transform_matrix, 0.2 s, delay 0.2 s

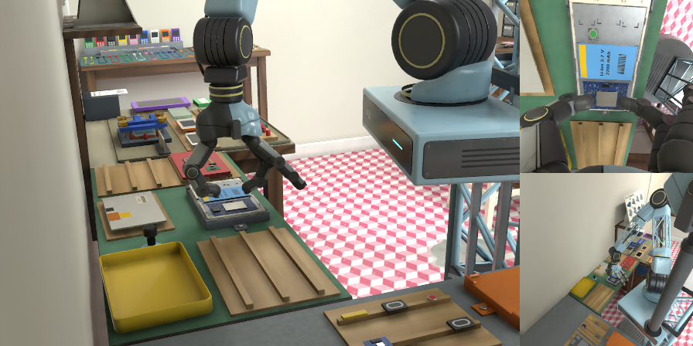R 443 1 47, 0 0 -100, -97 -24 0, 40, tips 0 -33 158, 30 124 157, 0 31 161, -30 124 157. Base. Camera 428 1025 442, -4 -94 -33, -100 5 -4
matrix: 0.242 -0.970 0.004 0.443 -0.970 -0.242 -0.003 0.001 0.004 -0.004 -1.000 0.047; gripper: 0.040; thumb: 0.000 -0.033 0.158; index: 0.030 0.124 0.157; middle: 0.000 0.031 0.161; ring: -0.030 0.124 0.157
base: 0.000 0.000 0.000

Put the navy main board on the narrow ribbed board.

matrix: 0.243 -0.970 0.005 0.442 -0.970 -0.243 -0.001 0.001 0.002 -0.004 -1.000 0.044
